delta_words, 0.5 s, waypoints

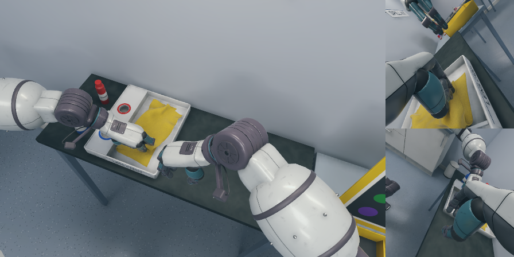R -4 644 269, 0 100 1, -93 0 38, 37, tips 21 29 153, 30 87 154, 6 87 154. L -132 753 411, 30 94 16, -92 25 29, 0, tips 30 -53 100, 26 -59 153, 8 -55 93. Base. Camera 777, 4 84 55, 100 -4 0

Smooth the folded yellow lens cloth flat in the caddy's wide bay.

R right 0 close 1t500500500i500500500m500500500 L left 4 down 3 near 12 tipaway 0t500499500i499498501m500500501 B500500500
